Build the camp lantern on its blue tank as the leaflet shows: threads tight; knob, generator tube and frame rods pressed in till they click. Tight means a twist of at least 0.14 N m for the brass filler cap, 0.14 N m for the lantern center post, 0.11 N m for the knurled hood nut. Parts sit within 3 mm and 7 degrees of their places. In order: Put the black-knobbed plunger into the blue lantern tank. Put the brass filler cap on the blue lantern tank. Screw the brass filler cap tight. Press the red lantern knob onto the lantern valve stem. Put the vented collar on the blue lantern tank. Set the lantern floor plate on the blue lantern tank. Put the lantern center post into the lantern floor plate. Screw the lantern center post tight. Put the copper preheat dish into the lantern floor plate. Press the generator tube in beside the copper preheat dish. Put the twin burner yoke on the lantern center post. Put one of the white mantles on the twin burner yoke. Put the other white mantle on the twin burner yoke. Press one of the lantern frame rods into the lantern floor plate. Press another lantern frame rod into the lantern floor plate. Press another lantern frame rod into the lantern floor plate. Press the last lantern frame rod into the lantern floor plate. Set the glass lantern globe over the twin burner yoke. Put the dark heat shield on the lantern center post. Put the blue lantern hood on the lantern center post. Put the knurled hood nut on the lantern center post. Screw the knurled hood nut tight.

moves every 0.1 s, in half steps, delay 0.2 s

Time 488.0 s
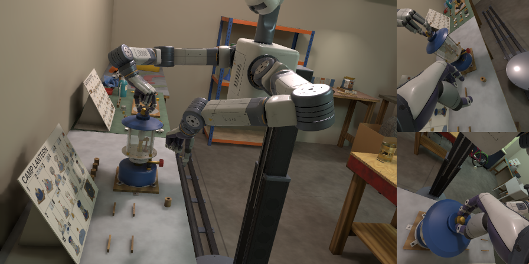C520 R460603576500600500598500481017t515530624i524562625m506562625r490543556l478542551e468559650 L502621513500600500540500408027t515482625i515424625m506457574r490460566l479461560e576548451

R500502500500608500500
R501502498498616499500
R499502497498616499500e524494592
R499500497498608499500
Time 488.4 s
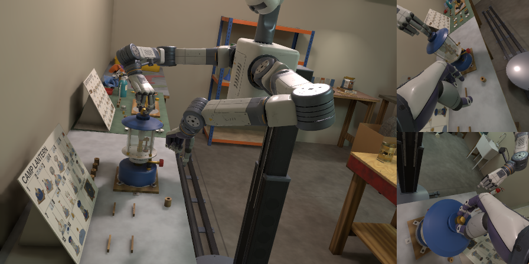C520 R460603576499600501561501421017t514530624i524562625m506562625r490543556l478542551e471561668 L502621513500600500540500408027t515482625i515424625m506457574r490460566l479461560e576548451

R499500497497598501500
R499502497499590502500
R501502498500588500500e506490519
R499502497498588499500t503517495
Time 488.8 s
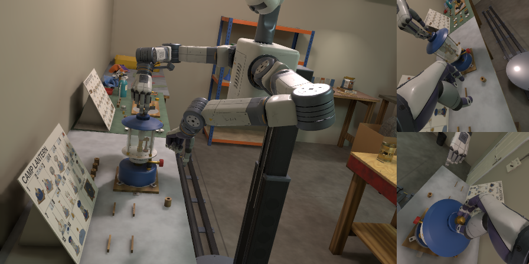C520 R460603576499600501493501400017t514530624i524562625m506562625r490543556l478542551e474556681 L502621513500600500540500408027t515482625i515424625m506457574r490460566l479461560e576548451

R499502497500592500500
R499502497500598500500
R499502497500606500500
R499502497500614500500
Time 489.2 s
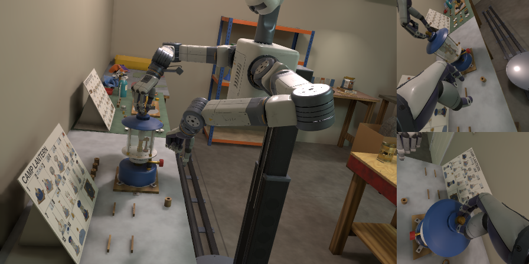C520 R460603576500600500434500425017t515529624i524561625m506561625r490543556l478542551e473557678 L502621513500600500540500408027t515482625i515424625m506457574r490460566l479461560e576548451

R499502497503616499500
R499502497503600499500e481504401
R499500497502578501500e485478419
R498500499504544501500
